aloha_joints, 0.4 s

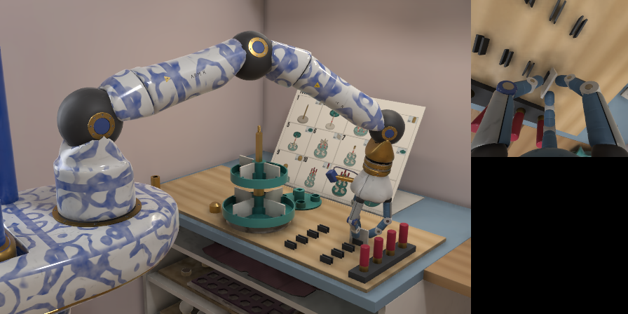R joints 4 70 -31 62 43 64 -48, 623 -149 47, -2 17 -98, 99 13 0, 24, tips 0 -20 147, 17 10 147, -17 10 146. Torso joints 583. Camera -367 -973 626, 58 76 -31, 79 -61 0
[0.066, 1.222, -0.532, 1.079, 0.752, 1.111, -0.840, 0.17, 0.000, -0.020, 0.147, 0.017, 0.010, 0.147, -0.017, 0.010, 0.146, 0.583]

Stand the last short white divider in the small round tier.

[0.066, 1.221, -0.533, 1.080, 0.752, 1.111, -0.840, 0.10, 0.000, -0.014, 0.147, 0.012, 0.007, 0.147, -0.013, 0.008, 0.146, 0.583]
